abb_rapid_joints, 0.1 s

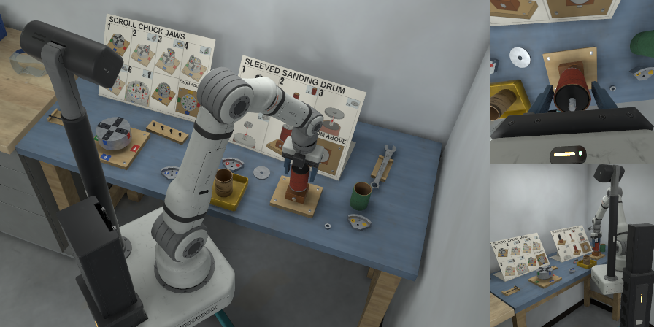R joints -7 17 120 0 43 -26, 491 55 980, 0 0 -100, 55 -83 0, 70. Torso joints 506. Base. Camera -233 -716 2203, 37 55 -75, 84 -55 1
MoveAbsJ [-7.3,17.1,119.8,-0.1,42.9,-26.2], vmax, fine, tool0;
g_MoveTo 69.6;
Set_torso [506.4];
Set_base [0.0,0.0,0.0];

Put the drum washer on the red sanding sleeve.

MoveAbsJ [-7.3,16.9,119.7,-0.1,43.2,-26.1], vmax, fine, tool0;
Set_base [-0.2,0.0,0.0];
